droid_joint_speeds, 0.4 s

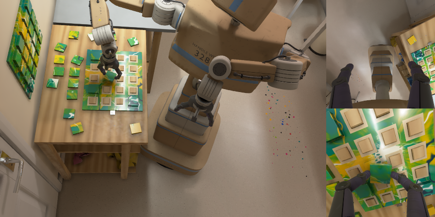R joints 100 92 -122 131 -72 -15 34, 193 -453 56, 1 1 -100, -5 100 1, 45, tips 0 -31 146, 0 30 146. L joints 131 -12 -107 80 -71 43 -86, 346 -3 295, 0 0 -100, 0 -100 0, 126, tips 0 75 146, 0 -74 147. Torso joints 526. Base. Camera 892 -63 1328, -45 -6 -89, -38 92 14

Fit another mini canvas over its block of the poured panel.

[-0.40, 0.66, 0.32, -0.05, 0.09, -0.03, -1.55, 0.76, 0.000, 0.000, 0.000, 0.000, 0.000, 0.000, 0.00, 0.00, -0.01, -0.02, 0.00, 0.01, -0.02, 0.00, 0.000, 0.000, 0.000, 0.000, 0.000, 0.000, -0.002, 0.000, 0.000, 0.000]
